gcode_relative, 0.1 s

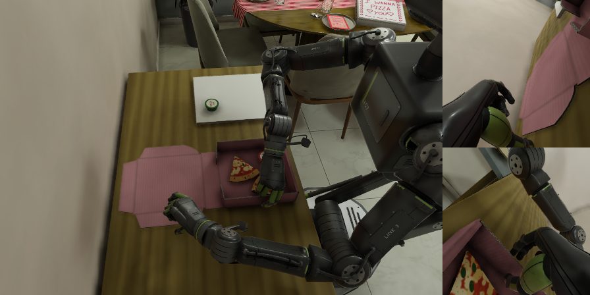R 399 142 848, 32 20 -92, -11 98 18, 31, tips 15 22 124, 24 69 125, 6 69 125, -10 40 66, -22 39 60. L 673 203 854, 63 -19 -76, -32 82 -47, 46, tips 15 -1 125, 15 -80 114, 6 -44 74, -10 -40 66, -21 -39 59. Base. Camera 554 612 1683, -2 -62 -78, -100 2 1

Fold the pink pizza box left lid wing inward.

T1 G91 G1 X0.0 Y0.0 Z0.0 A0.0 B0.0 C0.0 S23.8
T1 M100 (thumb) 0.0 1.2 0.0
T1 M100 (index) 0.0 -1.5 0.0
T1 M100 (middle) 0.0 -2.1 0.0
T2 G91 G1 X1.1 Y-0.6 Z-2.1 A-0.3 B0.0 C0.0 S41.4
T2 M100 (thumb) 0.0 -2.8 -3.5
